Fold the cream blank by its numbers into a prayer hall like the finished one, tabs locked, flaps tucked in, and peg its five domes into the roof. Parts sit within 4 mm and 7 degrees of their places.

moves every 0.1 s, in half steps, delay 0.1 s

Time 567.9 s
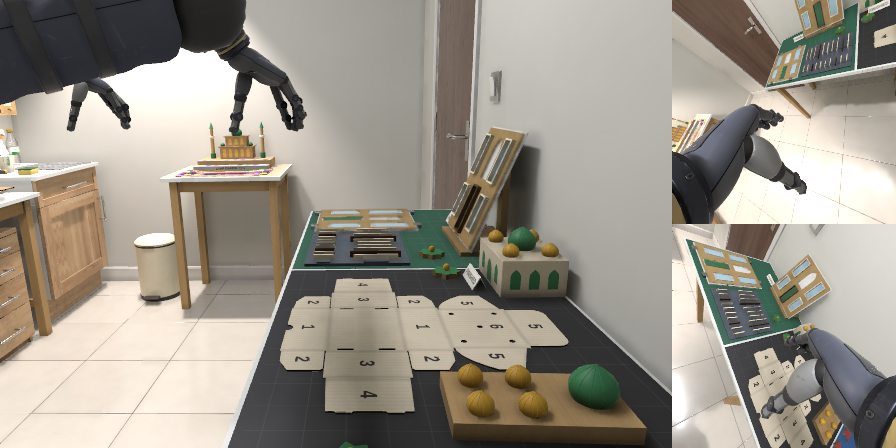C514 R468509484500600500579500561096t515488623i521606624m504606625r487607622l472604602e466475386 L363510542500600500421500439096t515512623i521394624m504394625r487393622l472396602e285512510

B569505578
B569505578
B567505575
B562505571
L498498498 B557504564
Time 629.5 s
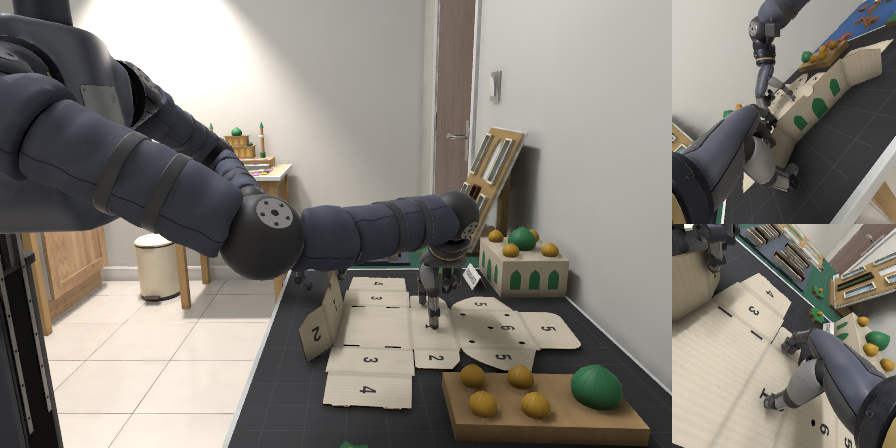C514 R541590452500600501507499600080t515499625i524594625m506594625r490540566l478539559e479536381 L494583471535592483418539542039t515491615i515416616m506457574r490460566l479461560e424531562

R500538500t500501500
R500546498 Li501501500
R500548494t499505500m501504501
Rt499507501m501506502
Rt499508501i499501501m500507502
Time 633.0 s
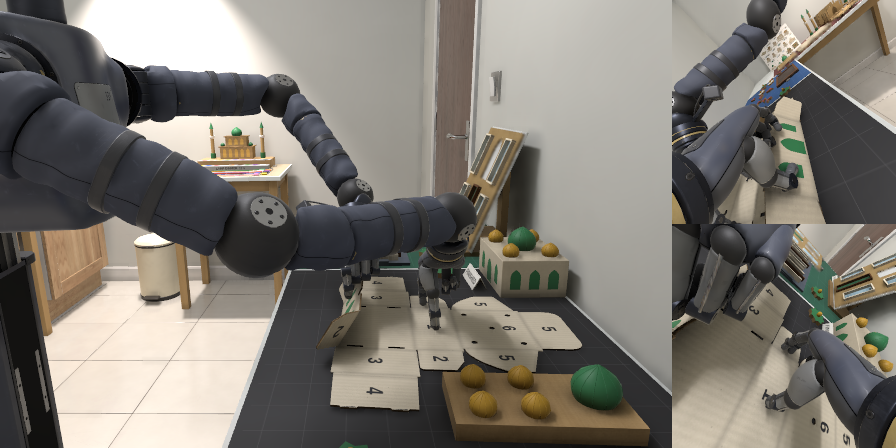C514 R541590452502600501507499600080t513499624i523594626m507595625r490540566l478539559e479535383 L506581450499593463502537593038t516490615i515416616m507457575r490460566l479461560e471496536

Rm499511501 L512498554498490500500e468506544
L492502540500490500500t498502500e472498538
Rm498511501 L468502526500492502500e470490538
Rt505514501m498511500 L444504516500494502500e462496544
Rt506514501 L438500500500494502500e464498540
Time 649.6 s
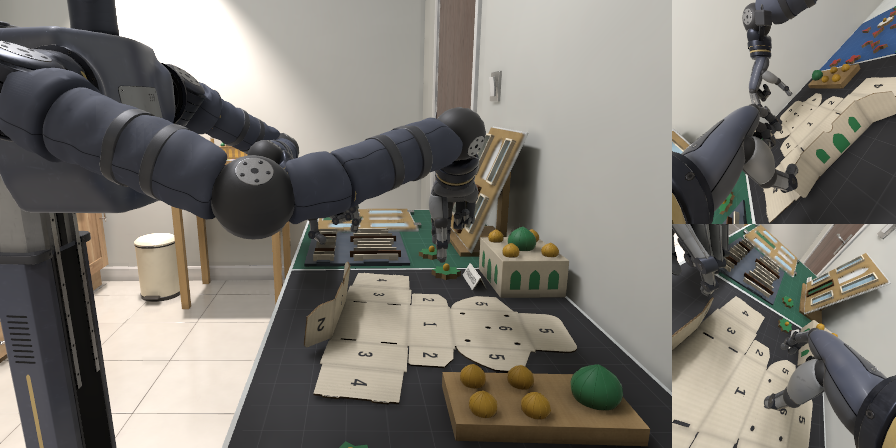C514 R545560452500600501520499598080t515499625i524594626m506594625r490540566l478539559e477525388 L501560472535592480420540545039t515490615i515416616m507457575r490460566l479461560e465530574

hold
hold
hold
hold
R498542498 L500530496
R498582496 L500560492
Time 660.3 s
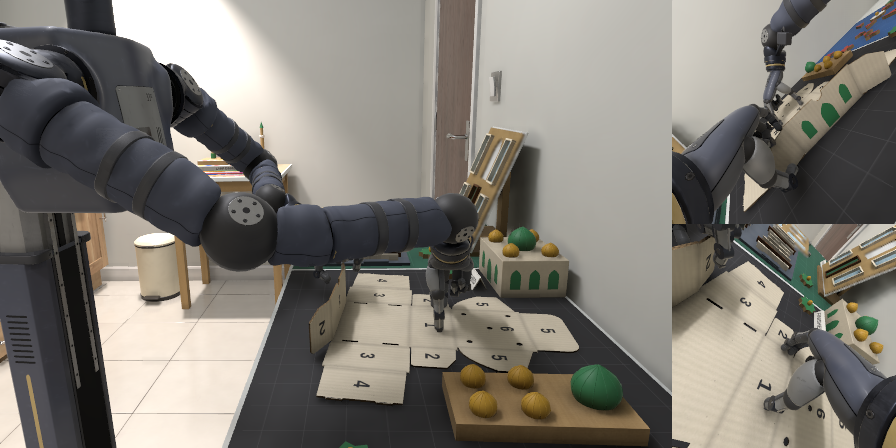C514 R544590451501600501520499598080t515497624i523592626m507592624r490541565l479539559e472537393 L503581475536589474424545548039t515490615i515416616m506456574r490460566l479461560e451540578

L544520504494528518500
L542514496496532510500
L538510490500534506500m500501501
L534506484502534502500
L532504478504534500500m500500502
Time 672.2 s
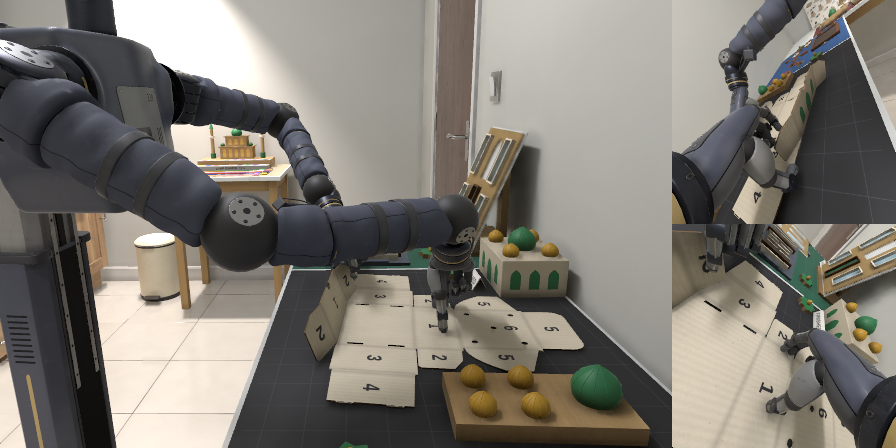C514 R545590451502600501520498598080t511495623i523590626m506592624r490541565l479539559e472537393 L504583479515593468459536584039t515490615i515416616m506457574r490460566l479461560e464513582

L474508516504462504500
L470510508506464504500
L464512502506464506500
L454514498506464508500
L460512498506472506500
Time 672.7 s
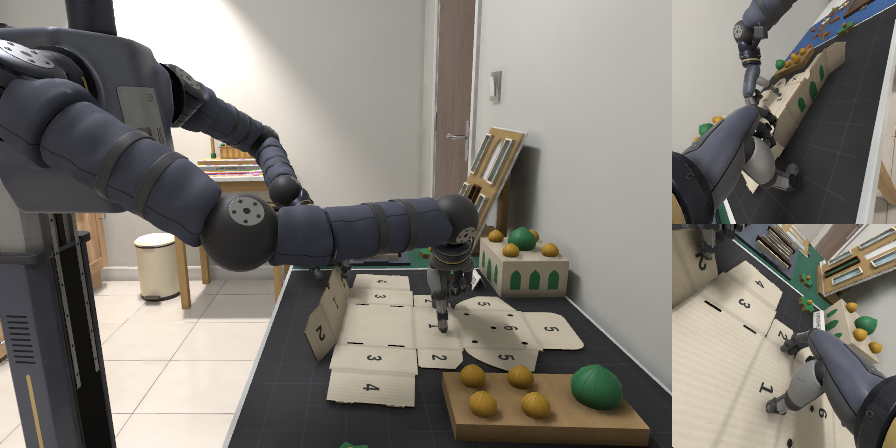C514 R545590451502600501520498598080t511495623i523590626m506592624r490541565l479539559e472537393 L496585483521595479432530567040t515490615i515415616m506457574r490460566l479461560e451527586

L482506500504486504500
L504500496500492500500
L522490490496488492500i501503500
L532484482492484488500e510522482
L536480480490482486500i500501500
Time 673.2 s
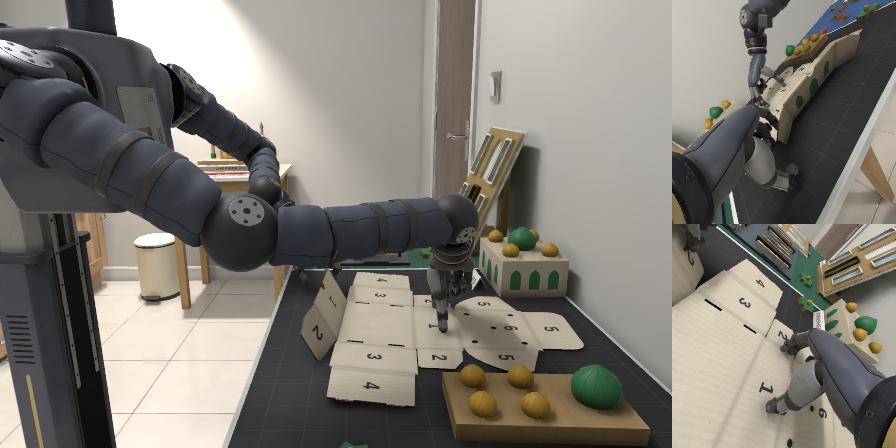C514 R545590451502600501520498598080t511495623i523590626m506592624r490541565l479539559e472537393 L492585482524596483421529554039t515490615i515416616m506457574r490460566l479461560e449533583

L530482468492482488500i500499500
L516488448496482490500
L510490434498482492500
L514488434496482492500
L522488438496484494500e526550420
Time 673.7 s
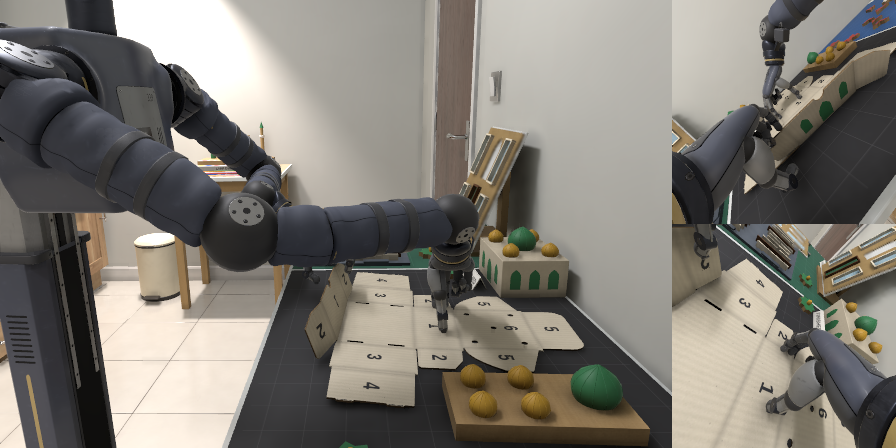C514 R545590451502600501520498598080t511495623i523590626m506592624r490541565l479539559e472537393 L498580471537591483417541539039t515490615i515416616m506457574r490460566l479461560e454546570

L528490444498482494500e528540420
L542490456500482500500
L558488472504486512500
L572490486508490522500
L578502490508496526500
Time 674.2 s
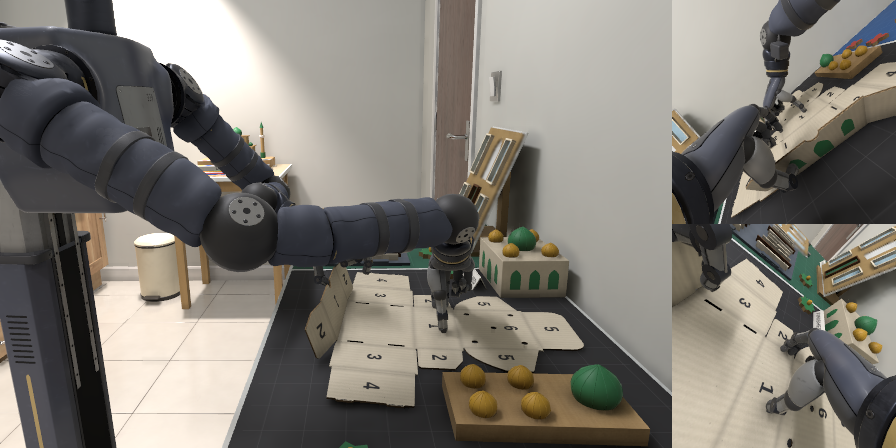C514 R545590451502600501520499598080t511495623i523590626m506592624r490541565l479539559e472537393 L507577459539591488412541525040t515491615i515416616m506457574r490460566l479461560e461555551

L562508492506498520500
L534506496502500510500
hold
Lt500497499
L492504502496502494500t500496499e494500514
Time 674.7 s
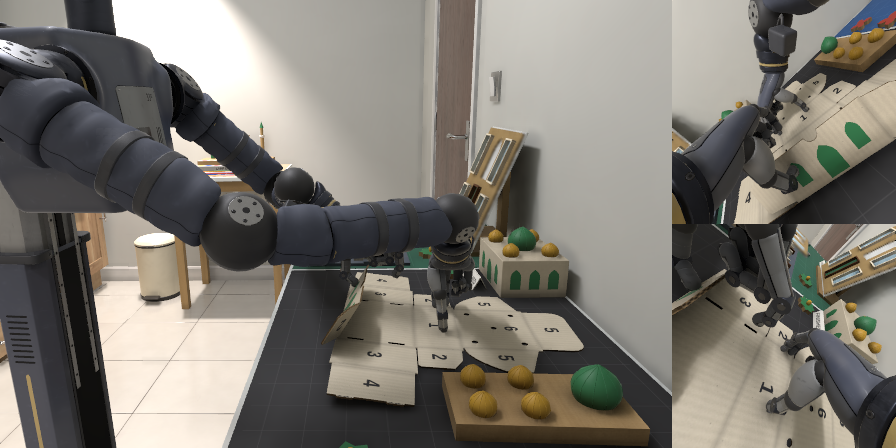C514 R545590450502600501520498598080t510495623i523590626m506592624r490541565l479539559e472537393 L517577457526596493407527525042t515493616i515416616m506457574r490460566l479461560e468552546

L468500506492506486500
L456500514488512482500
L462502522484516482500
L470508532484522486500t500501500
L476512540484526494500
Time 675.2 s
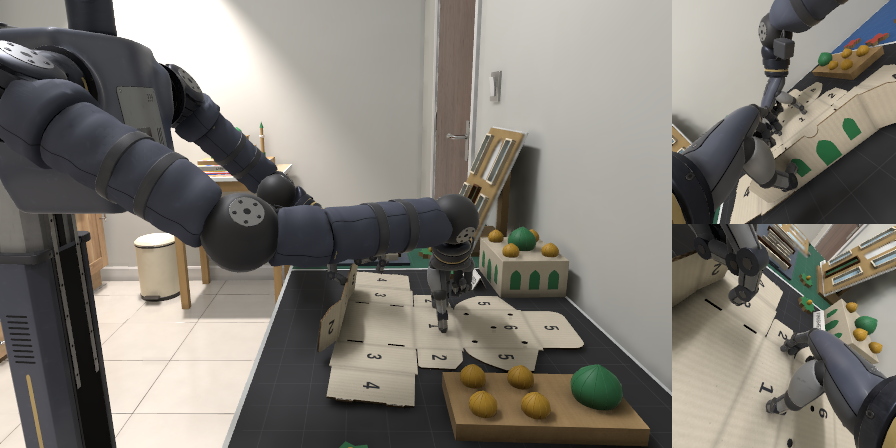C514 R545590451502600501520499598080t511495623i523590626m506592624r490541565l479539559e472537393 L510576460536592483413539529038t515489615i515416616m506457574r490460566l479461560e462552555

L480516550484530500500
L484518560486530504500e456432596
L488516552490524504500e466440572
L496510526494512502500e482470534
hold
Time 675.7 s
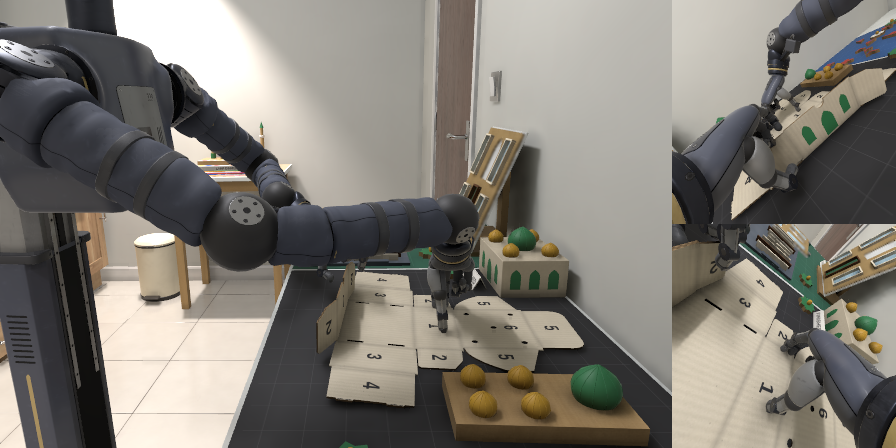C514 R545590451502600501520499598080t511495623i523590626m506592624r490541565l479539559e472537393 L504579471532588465422545543039t515490615i515416616m506457574r490460566l479461560e450539578

hold
hold
L522514502504508502500
L538522502508518504500
L548524498510524506500
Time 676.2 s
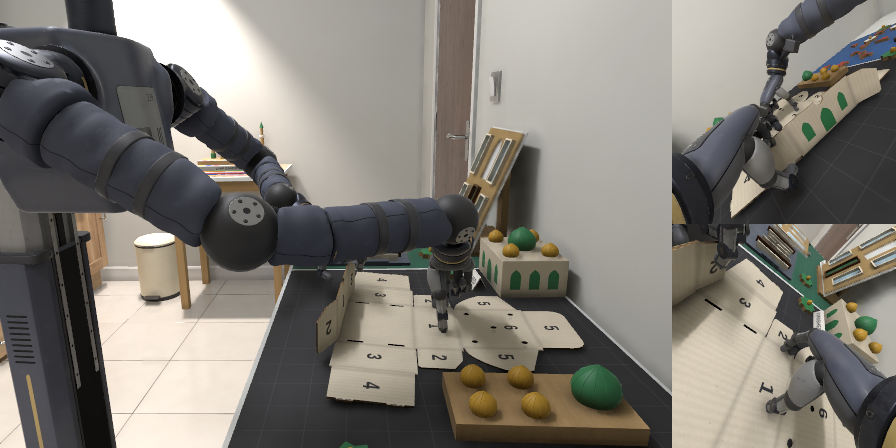C514 R545590451502600501520499598080t511495623i523590626m506592624r490541565l479539559e472537393 L504580472529588463424545547039t515490615i515416616m506457574r490460566l479461560e451538579

L546518492508530506500
L538512486506534504500
L532510480506536502500
L526508474506538500500m500499504
L524504472504538498500
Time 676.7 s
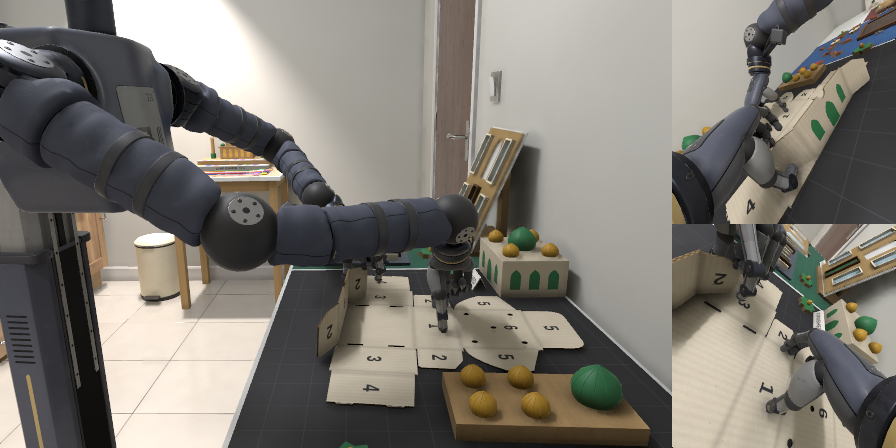C514 R545590451502600501520498598080t511495623i523590626m506592624r490541565l479539559e472537393 L514584470516591463439539569039t515490615i515416616m506457573r490460566l479461560e465526577

L518502472504538498500m500499500
L514500470504538496500m500500499
L508498468504536494500
L502500466504536494500
L492500464502538494500
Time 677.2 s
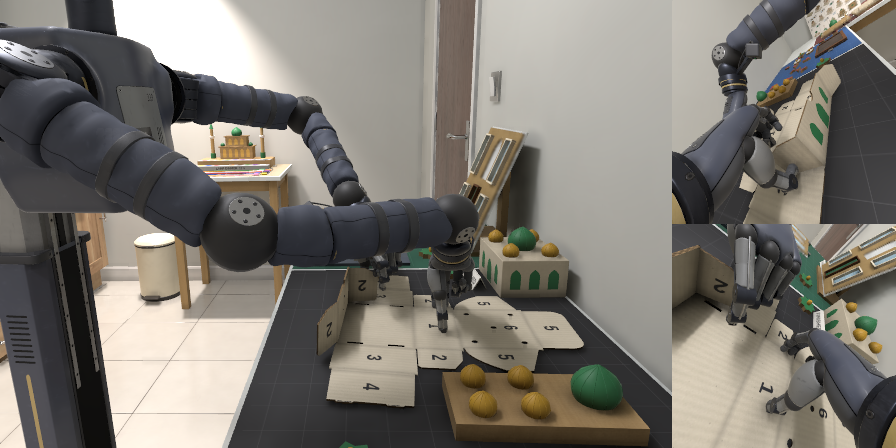C514 R545590451502600501520499598080t511495623i523590626m506592624r490541565l479539559e472537393 L517583462507592462468538587040t515491615i515416616m506456574r490460566l479461560e483506564

L486498462502538494500
L480498462502532496500
L476496464502528496500
L464494468500522498500t499500501
L460492474500516500500
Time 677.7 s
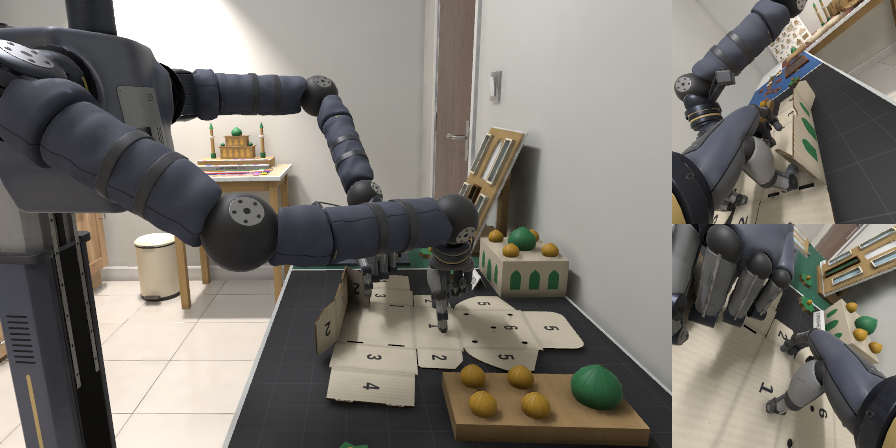C514 R545590451502600501520499598080t511495623i523590626m506592624r490541565l479539559e472537393 L512582453500593463498537593040t515491615i515416616m506456574r490460566l479461560e492496549

L472496484t500499500
hold
hold
L508504504t502499500
L530504516500494500500
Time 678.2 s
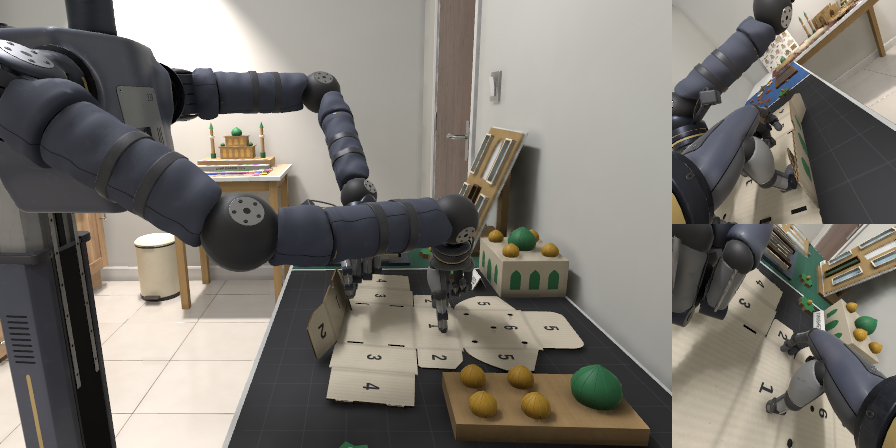C514 R545590451502600501520498598080t511495623i523590626m506592624r490541565l479539559e472537393 L505581449498593463505537593039t514490615i515416616m506456574r490460566l479461560e493494546

L550504532500488500500
L548502550500486500500
L532502558500488502500
L516502540500492502500t500501500
hold
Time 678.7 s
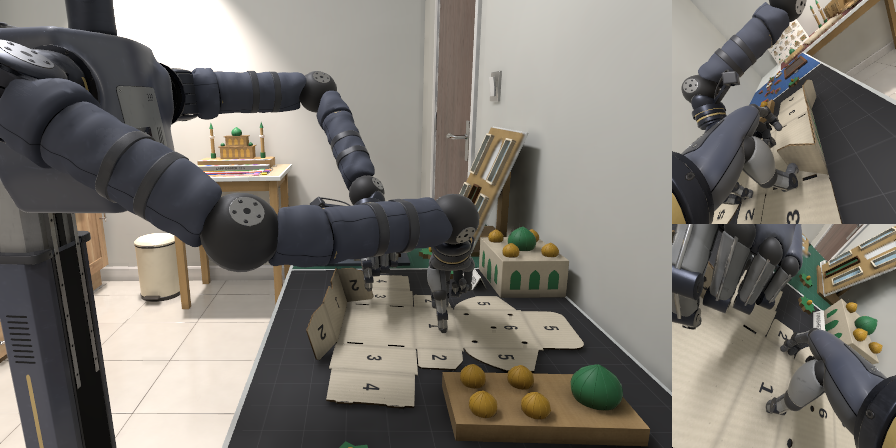C514 R545590451502600501520499598080t511495623i523590626m506592624r490541565l479539559e472537393 L514581459501593463497537593039t515490615i515416616m506456574r490460566l479461560e490494552

L504504500500500500500
hold
hold
L480496512500498500500
L456492522500496500500
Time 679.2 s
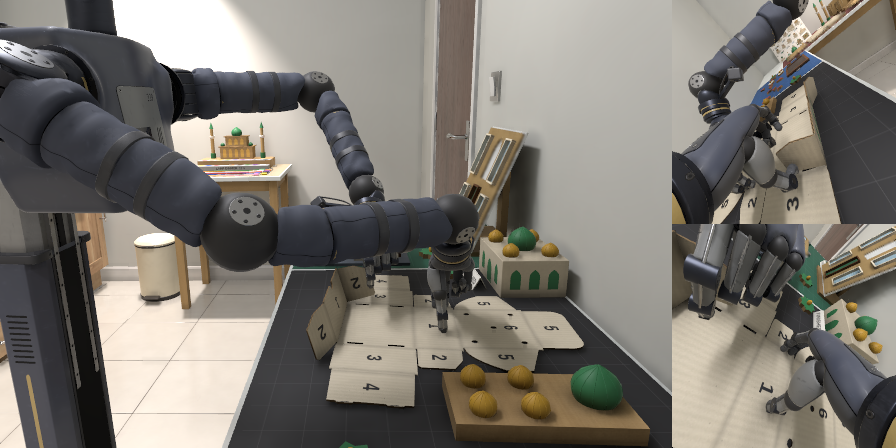C514 R545590451502600501520499598080t511495623i523590626m506592624r490541565l479539559e472537393 L514581461502593462496538593040t515491615i515416616m506456574r490460566l479461560e490494554

L444490522500494500500
L444490514498494502500
L444490496496494500500
L448490480494494500500
L472492460
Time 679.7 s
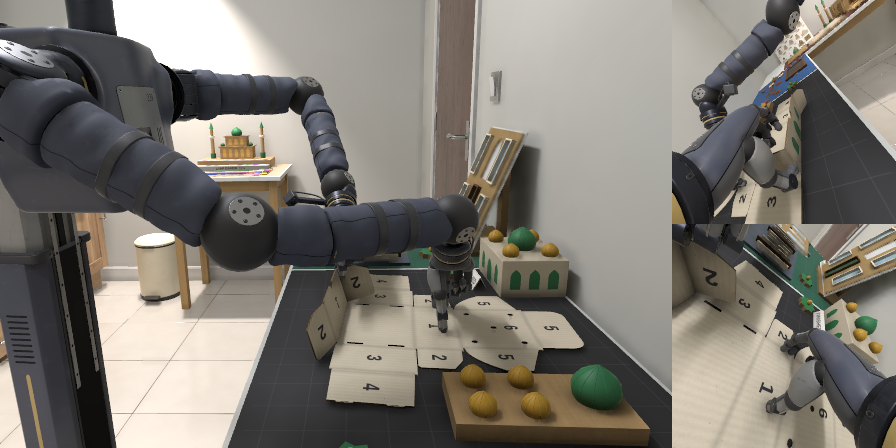C514 R545590451502600501520499598080t511495623i523590626m506592624r490541565l479539559e472537393 L500578464504592461491539592040t515491615i515416616m506456574r490460566l479461560e482497567

L502494450498498502500
L534496456
L554498474
L542500490
L516502500
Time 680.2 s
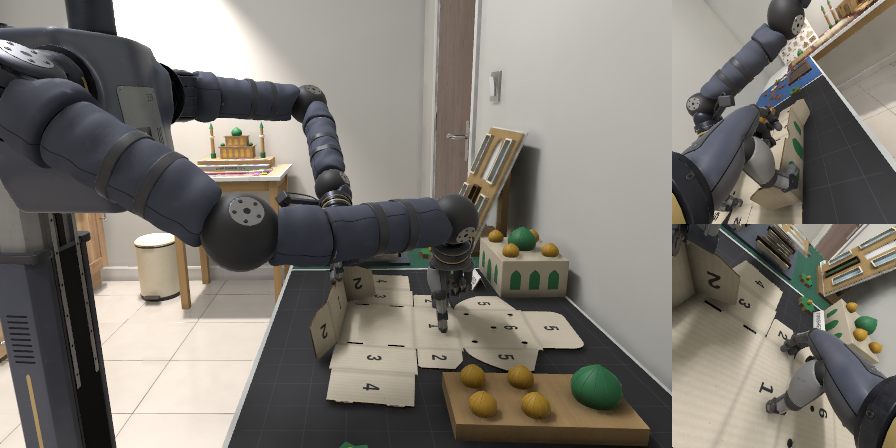C514 R545590451502600501520499598080t511495623i523590626m506592624r490541565l479539559e472537393 L501576454505591460489541591040t516491615i515416616m506456574r490460566l479461560e485500562

L488494512500502500500
L472486522502502500500
L476490516
L492498506502502500500
hold
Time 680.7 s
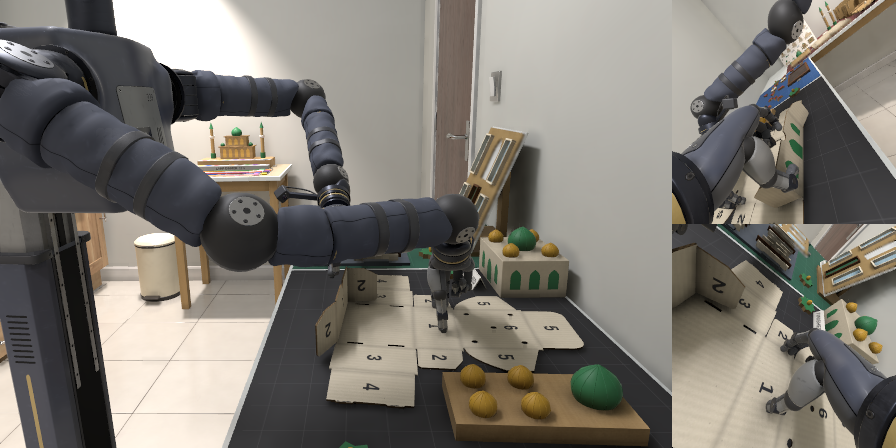C514 R545590451502600501520499598080t511495623i523590626m506592624r490541565l479539559e472537393 L498573457504592460490540591040t515491615i515416616m506456574r490460566l479461560e484498564

hold
R494508494 L506494522502502502500
R494480494 L508486544504506502500
R496454496 L506480554504508502500
R496436500500502500500t501503501i500499500m500498501 L504482554506508500500
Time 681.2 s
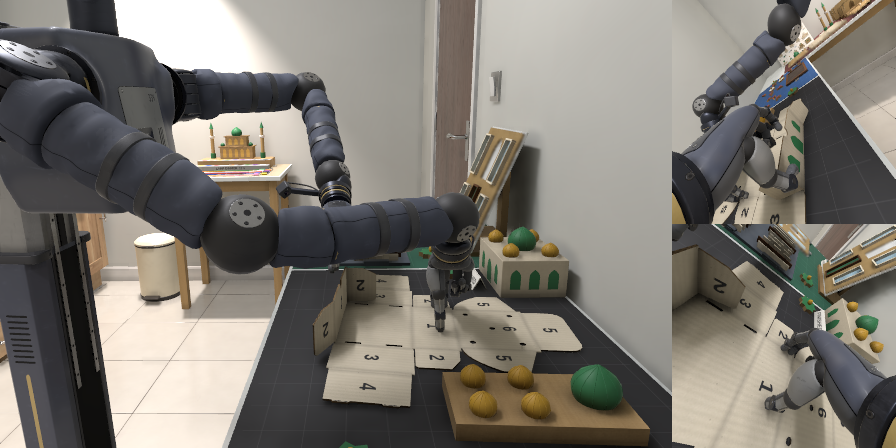C514 R544589450500600500520500598078t514498624i524592626m507591625r490541565l479539559e472537392 L499572462503592462492538592040t515491615i515416616m506456574r490460566l479461560e483492565

R478458494500514500500t501512501i500494500m500494500r500500499l500501499e488498456 L518494564508508500500
R468486492500522500500t500502500i500501500m500499500r500500501l500500501 L528508558508506500500e492468504
R478504492t500511500i500496500m500495499r500500499l500500499 L520508530
R494504498500504502500t500497499i500501499m500504500r500500502l500500501 L506504508
Rt500497499
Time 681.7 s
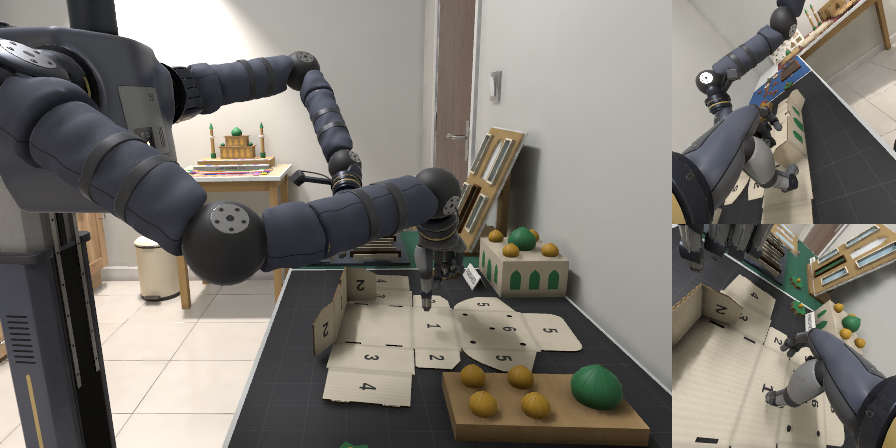C514 R540580449501600500530500595067t515506625i524590626m507587625r490540565l479539559e469537383 L503571475501594466497534594040t515491615i515416616m506456574r490460566l479461560e480481567

L500502500
Ri500501500
L500500500
R490500498500506500500 L516504528504504500500
R478500494500514500500 L536512564508508498500e490490510
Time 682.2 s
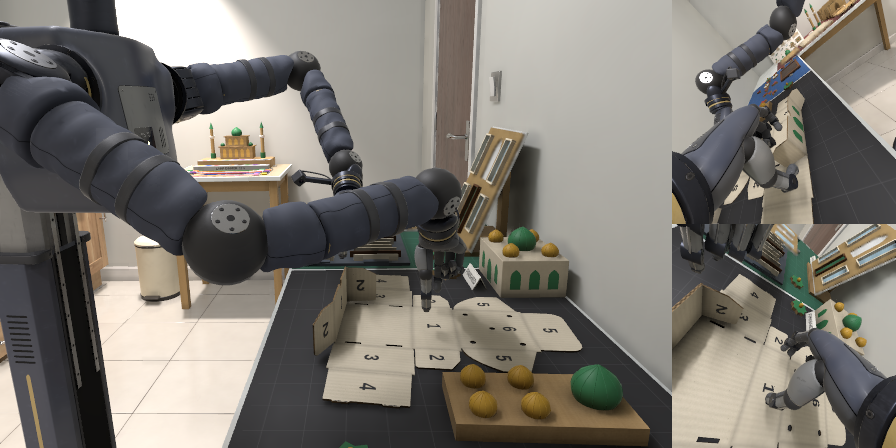C514 R540581449500600500531500595072t515503624i524590625m507591625r490540566l478539559e469537383 L503571475501594467497533594040t515491615i515416616m506456574r490460566l479461560e480481567

R468502492500520500500 L534512562508508498500e488502516
R468502492500522500500 L516508532506504500500e494506510
R462502490500526500500 L516508528506504500500e498504504
R454504486500532500500 L532514550508506500500e496510508
R448504486500534500500 L546532560510508500500e500532508
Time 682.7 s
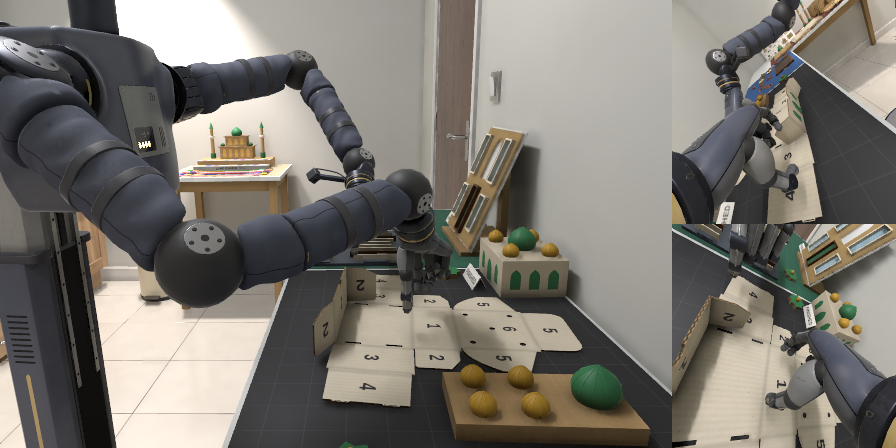C514 R532581447500600500547500588072t515503624i524590625m507591625r490540566l478539559e462541375 L510573488500596472503528596040t515491615i515416616m506456574r490460566l479461560e478480569

R448504488500534500500 L550550550510508500500e510550498
R448508488500536500500 L542562528510506500500e516556488
R450514488500536502500e474516484 L532558506508506500500e518556482
R458524488500530502500e462524488 L518538496e512540488
R470536490500520500500 Le504516496
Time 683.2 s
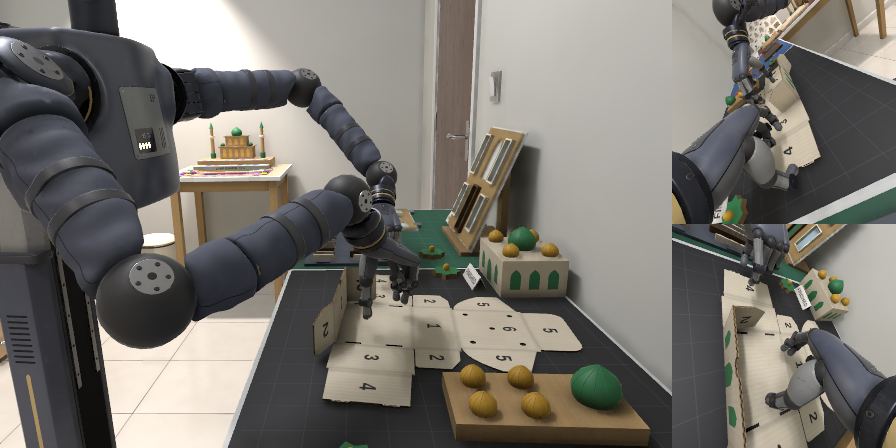C514 R518583443500600500573500569072t515503624i524590625m507591625r490540566l478539559e451547365 L520586498498598480509520598040t515491615i515416616m506456574r490460566l479461560e481492568

R480540496500512500500 L500502500
R492534500
R500530500
R500532500
R498534498
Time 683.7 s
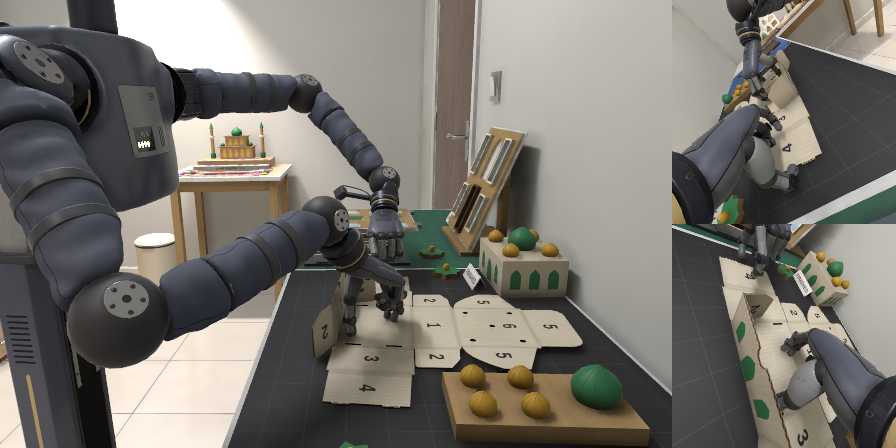C514 R514590442501600500580499561072t515503624i524590625m507589625r490540566l478539559e445552365 L521588498498598481510519598040t515491615i515416616m506456574r490460566l479461560e482494567

Rt500502501m500503501
Rm500504501
hold
Rt501503501m500505502
Rt501504501i500501501m500506502 L504506498502500500500
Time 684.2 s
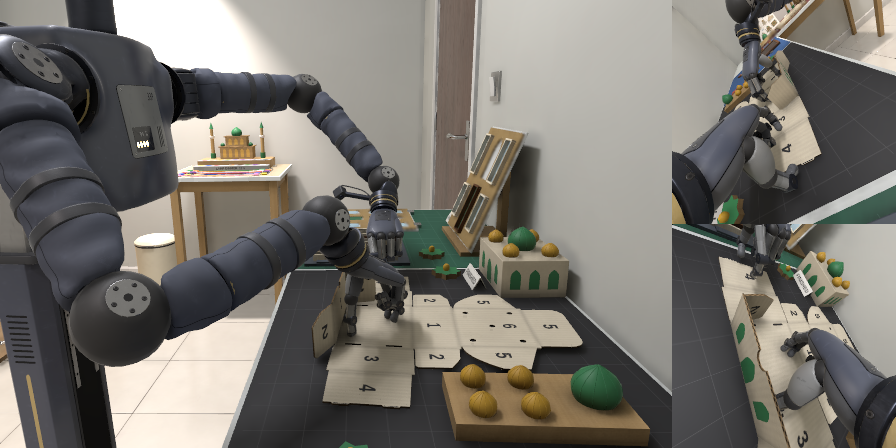C514 R515590442501600500580499561073t515501624i523590625m506588624r490540566l478539559e446552366 L521588498498598481510519598040t515491615i515416616m506456574r490460566l479461560e482494567

Rm500507502 L506512498e502510498
L506518498e500518498
Rt501504500m500508501 L506518498502502502500e500518498
R498536496 L506514494e502514496
Rt501504500i501501499m501509501 L502508488e502510496
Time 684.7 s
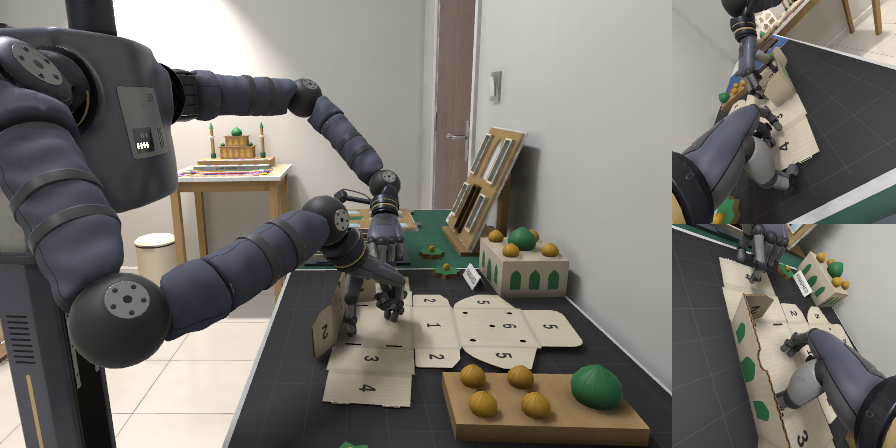C514 R514590442501600500580499561072t515502624i523590626m506588625r490540566l478539559e445552366 L521590497498598482510518598040t515491615i515416616m506456574r490460566l479461560e482497567

L500504484e500510500
Rt501505501i501501499 L502504482e500510500
Rm500509501 L502502486t499499500e500506500
Ri499500500m501510501 L502498488e500500500
L502492490t499496499e500494500
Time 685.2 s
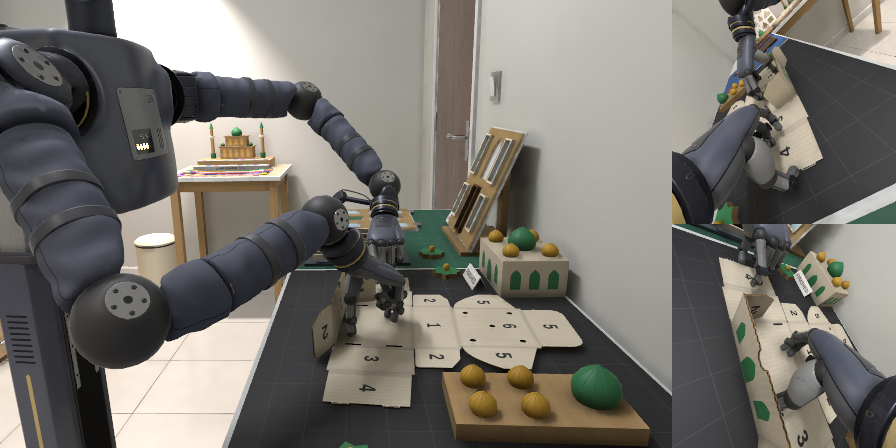C514 R514590442501600500580499560073t515502624i524592625m506589625r490540566l478539559e446553366 L521590495498599483510517598043t515494616i515416616m506456574r490460566l479461560e482499567

Rm501511502 L502484490
Rt502506501 L502480488t500494498
Rm501512502 L502480486
L502478484t500492498e496492506
Rt502507500m501513501e492512500 L502476480e496496506
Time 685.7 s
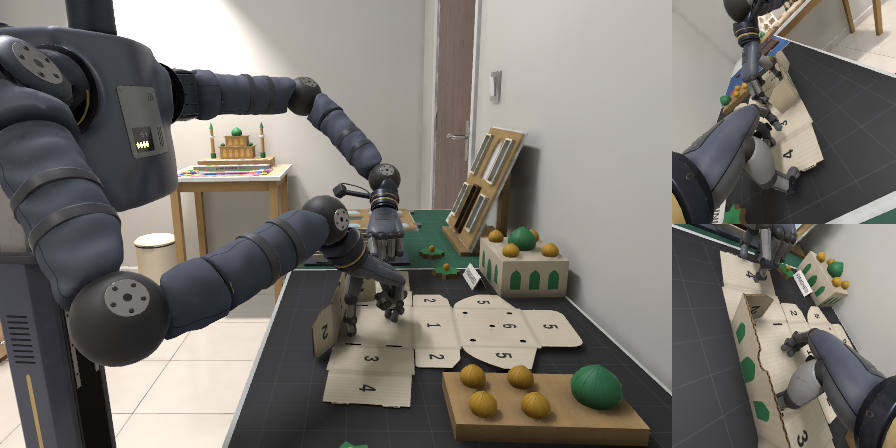C514 R514590442501600500580499560073t515502624i523591625m506589625r490540566l478539559e445552366 L521586494498599483510517598044t516494616i515416616m506456574r490460566l479461560e482496567

L500476476t499491497
Rm501514501 L500476472t499490497
L498480470
Rt502507501 L498482466t499489497
Rt502507501m500513501 L500482478
